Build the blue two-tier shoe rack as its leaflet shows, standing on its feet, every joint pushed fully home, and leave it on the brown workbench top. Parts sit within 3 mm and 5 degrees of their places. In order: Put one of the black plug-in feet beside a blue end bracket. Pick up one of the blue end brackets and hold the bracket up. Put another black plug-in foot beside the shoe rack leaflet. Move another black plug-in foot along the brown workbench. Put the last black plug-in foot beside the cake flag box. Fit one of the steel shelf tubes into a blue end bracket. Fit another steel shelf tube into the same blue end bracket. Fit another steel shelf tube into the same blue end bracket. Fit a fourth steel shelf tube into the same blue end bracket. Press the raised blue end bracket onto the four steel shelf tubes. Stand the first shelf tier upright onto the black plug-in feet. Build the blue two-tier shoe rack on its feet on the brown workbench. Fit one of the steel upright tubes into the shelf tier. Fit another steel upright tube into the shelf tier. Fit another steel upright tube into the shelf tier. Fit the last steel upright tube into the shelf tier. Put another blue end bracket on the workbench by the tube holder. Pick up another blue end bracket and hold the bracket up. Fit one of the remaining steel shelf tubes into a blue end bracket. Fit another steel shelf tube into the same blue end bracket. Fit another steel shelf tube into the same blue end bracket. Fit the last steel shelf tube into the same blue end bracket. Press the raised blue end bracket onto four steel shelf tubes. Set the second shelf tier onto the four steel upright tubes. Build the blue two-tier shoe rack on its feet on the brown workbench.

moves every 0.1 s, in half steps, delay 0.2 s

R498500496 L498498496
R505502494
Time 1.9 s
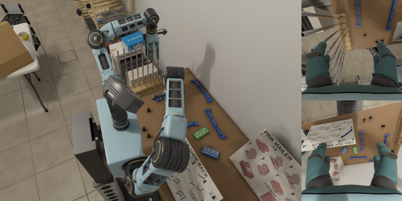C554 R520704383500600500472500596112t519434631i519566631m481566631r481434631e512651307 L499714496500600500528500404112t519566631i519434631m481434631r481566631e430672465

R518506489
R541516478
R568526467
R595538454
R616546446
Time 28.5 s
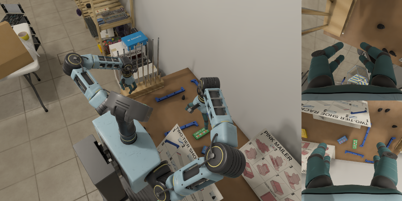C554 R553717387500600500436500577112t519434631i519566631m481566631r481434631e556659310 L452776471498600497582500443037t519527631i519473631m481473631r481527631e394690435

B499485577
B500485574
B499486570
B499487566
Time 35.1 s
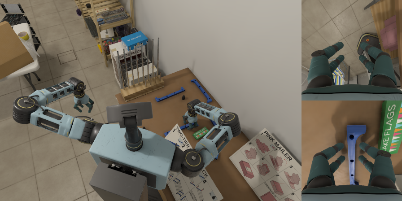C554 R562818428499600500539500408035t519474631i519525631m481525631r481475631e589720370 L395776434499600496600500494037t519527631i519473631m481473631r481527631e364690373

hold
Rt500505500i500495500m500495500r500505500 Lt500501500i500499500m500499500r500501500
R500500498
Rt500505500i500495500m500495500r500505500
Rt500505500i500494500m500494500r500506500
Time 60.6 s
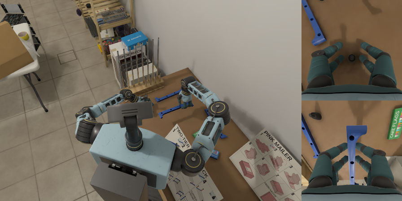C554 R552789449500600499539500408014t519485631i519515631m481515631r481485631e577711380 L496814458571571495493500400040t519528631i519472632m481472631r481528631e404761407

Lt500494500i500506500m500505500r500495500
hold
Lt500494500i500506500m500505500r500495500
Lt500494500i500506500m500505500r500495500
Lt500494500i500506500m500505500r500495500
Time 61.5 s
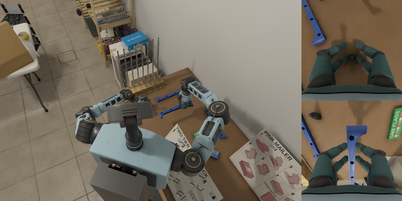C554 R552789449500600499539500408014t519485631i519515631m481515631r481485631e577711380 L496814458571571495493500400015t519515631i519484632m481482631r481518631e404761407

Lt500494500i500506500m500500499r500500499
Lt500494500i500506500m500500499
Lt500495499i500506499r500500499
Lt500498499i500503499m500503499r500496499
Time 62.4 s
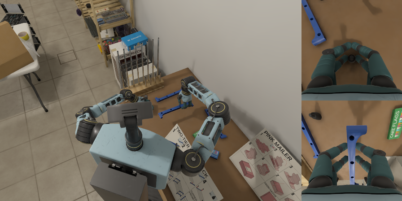C554 R552789449500600499539500408014t519485631i519515631m481515631r481485631e577711380 L496814458571571495493500400000t519506631i519493631m481483631r481516631e404761407

R518450518 L500452498m500505498
R520448519 L500442498
R516456516 L501440496
R511470509 L500448498
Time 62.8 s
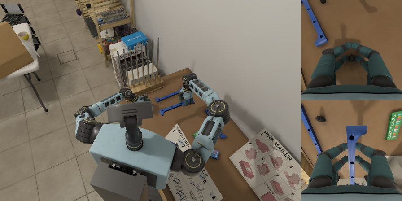C554 R555782452500600499539500408014t519485631i519515631m481515631r481485631e576709381 L495808458571571495493500400000t519506631i519493631m481484631r481517631e402759408

L500462498
L500478498
hold
R500498498
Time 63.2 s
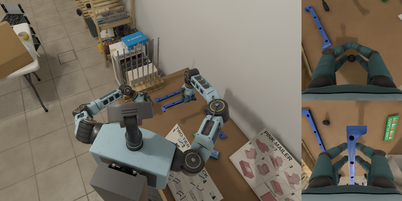C554 R556778454500600499539500408014t519485631i519515631m481515631r481485631e576708381 L495801458571571495493500400000t519506631i519493631m481484631r481517631e400757409

hold
hold
L500498498
R501490496e494488503 L500490498e506496499
R501474496e494472503 L500474498e506480499
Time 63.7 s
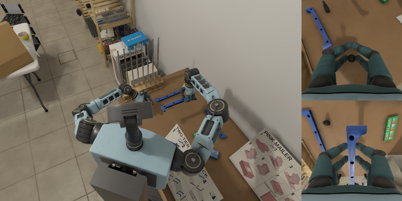C554 R556778454500600499539500408014t519485631i519515631m481515631r481485631e575708381 L495801458571571495493500400000t519506631i519493631m481484631r481517631e400757409

R499454496e494456503 L501456496e504462501
R499438496e496448503 L501438496e502448502
R501432496e496444501 L500432498e502444502
R500438498e496446503 L500436498e504444502
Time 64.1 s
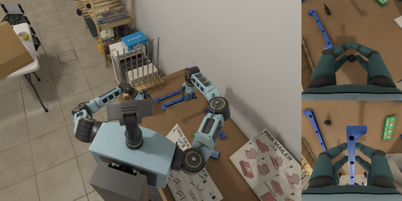C554 R556772454500600499540499408014t519485631i519515631m481515631r481485631e575701381 L496795458571571495493500400000t519506631i519493631m481484631r481517631e400752409

R500442498e496448503 L500442498e504444502
R500444498e496448503 L500444498e504444502
R501444496e496448503 L498444498e504446502
R501448496e496450503 L498448498e504448501
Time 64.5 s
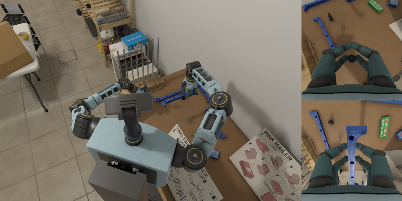C554 R556761454500600499539500408014t519485631i519515631m481515631r481485631e575692381 L496784458571571495493500400000t519506631i519493631m481484631r481517631e400743409

R501460496e496456503 L500460498e506452499
L500476498
hold
hold
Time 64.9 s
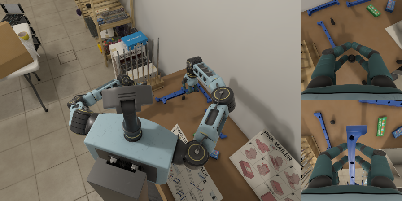C554 R556755454500600499539499408014t519485631i519515631m481515631r481485631e575684381 L495778458571571495493500400000t519506631i519493631m481484631r481517631e400735409

hold
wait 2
B500500499
B501502493
B502505482
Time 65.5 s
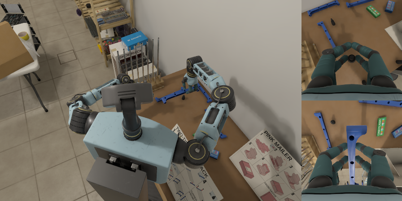C554 R556755454500600499539500408014t519485631i519515631m481515631r481485631e575684381 L495778458571571495493500400000t519506631i519493631m481484631r481517631e400734409

B504508470
B505511460
B506514450
B507516442
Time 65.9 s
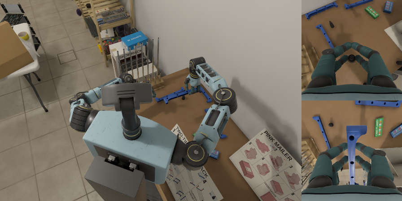C554 R562755450500600499533500406014t519485631i519515631m481515631r481485631e577684375 L502778458570571491487500401000t519506631i519493631m481484631r481517631e405734417

B509518435
B510520429
B510521424
B510521422
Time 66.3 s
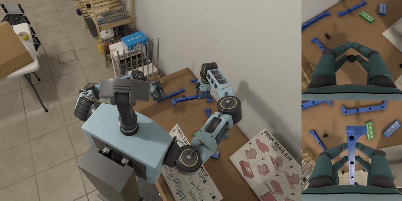C554 R578755438500600500516500401014t519485631i519515631m481515631r481485631e579684361 L520778457567571478469500405000t519506631i519493631m481484631r481517631e418734436

B511521422
B511521423
B510520425
B509519429
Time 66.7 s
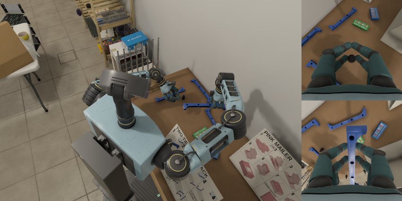C554 R595755419499600500492500400014t519485631i519515631m481515631r481485631e577684344 L543778451560571463447500415000t519506631i519493631m481484631r481517631e439734454

B509518435
B508516443
B506513451
B505510461
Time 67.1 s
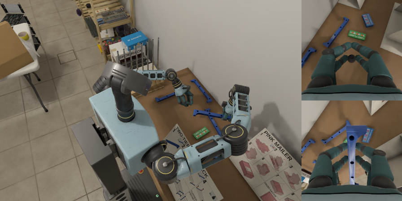C554 R605755400499600500472500404014t519485631i519515631m481515631r481485631e573684330 L561778441551571451431500428000t519506631i519493631m481484631r481517631e459734465

B504508472
B502505483
Li500503498
hold
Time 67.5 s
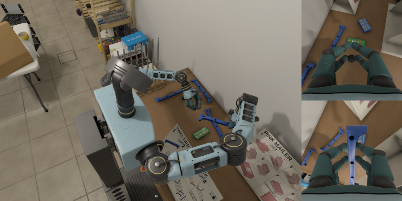C554 R609755389499600500461500408014t519485631i519515631m481515631r481485631e570684324 L570778435546571446423500436000t519506631i519493631m481484631r481517631e469734469

Lt500499499
hold
Lt500498499
hold
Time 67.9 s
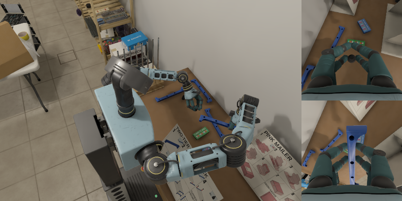C554 R609755388499600500461500408014t519485631i519515631m481515631r481485631e570684324 L570778434545571446423500436000t519506631i519493630m481484631r481517631e469734469

hold
hold
L499500498
L503512497500496500500
L512530496500492503500
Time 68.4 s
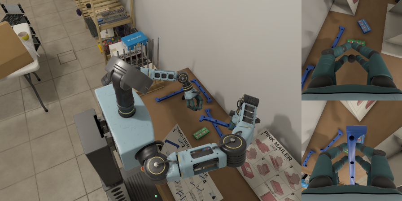C554 R609755388499600500461500408014t519485631i519515631m481515631r481485631e570684324 L570778435545571446423500436000t519506630i519493630m481484631r481517631e469734469

L524558491500482503500
L537584488500474503500
L547600485500468500500
L550604485502466499500
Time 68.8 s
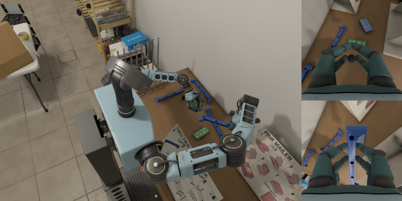C554 R609755388499600500461500408014t519485631i519515631m481515631r481485631e570684324 L573784434548571448427499432000t519506630i519493630m481484631r481517631e471737466

L543588486503468497500
L532564489503474497500
L518538493
hold
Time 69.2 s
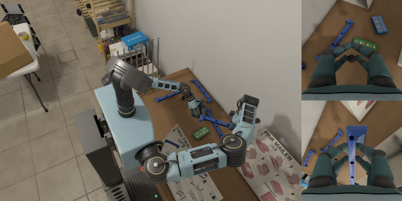C554 R610755388499600500461500408014t519485631i519515631m481515631r481485631e570684324 L581799432556571457440499420000t519506630i519493630m481484631r481517631e476742459

hold
hold
hold
L499504498
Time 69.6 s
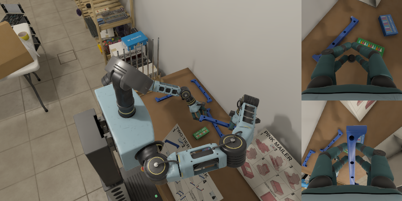C554 R609755388499600500461500408014t519485631i519515631m481515631r481485631e570684324 L583803432558571461444500417000t519506630i519493630m481484631r481517631e477743457

L499512498
L499526498
L500536500497500500500
L498544501
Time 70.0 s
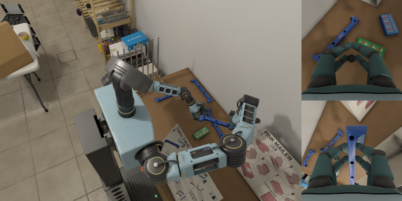C554 R609755388499600500461500408014t519485631i519515631m481515631r481485631e570684324 L583805432558571461444500417000t519506630i519493630m481484631r481517631e478743456

Ri500491496m500493498 L500544500
L497538500
L499528498
L497518500
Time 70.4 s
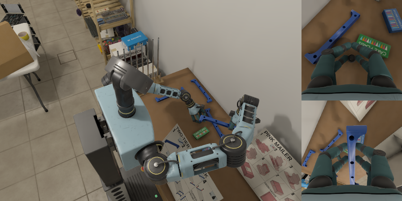C554 R609755388499600500461500408014t519485631i519515631m481515631r481485631e570684324 L583813432559570460444499417000t519506630i519493630m481484631r481517631e480745453

hold
L497504500
hold
hold
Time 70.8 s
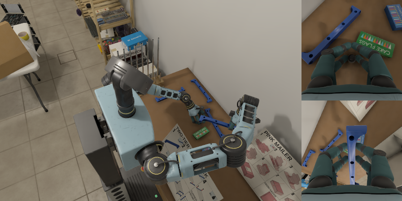C554 R609755388499600500461500408014t519485631i519515631m481515631r481485631e570684324 L583814432559570460444499417000t519506630i519493630m481484631r481517631e481745452

L499500498
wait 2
Lt500500499i500501499m500503499r500496498
Lt500509501i500493501m500498500r500502500
Lt500518501i500484501m500492500r500508500
Lt500519501i500482501m500490500r500510500
Li500486500m500491500
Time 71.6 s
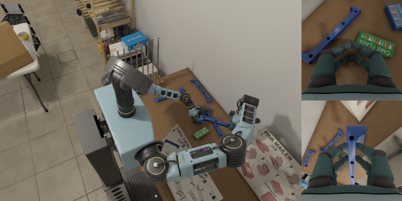C554 R609755388499600500461500408014t519485631i519515631m481515631r481485631e570684324 L583815432558570460444499417019t519518631i519483631m481479631r481521631e481745451

Lm500495500
hold
hold
L497492500
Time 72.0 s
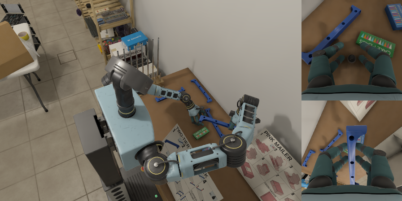C554 R609755388499600500461500408014t519485631i519515631m481515631r481485631e570684324 L583815432559570460444499417038t519527631i519473631m481473631r481527631e481745451

L496484501
L493470503
L488452504
L487438506
L485430507
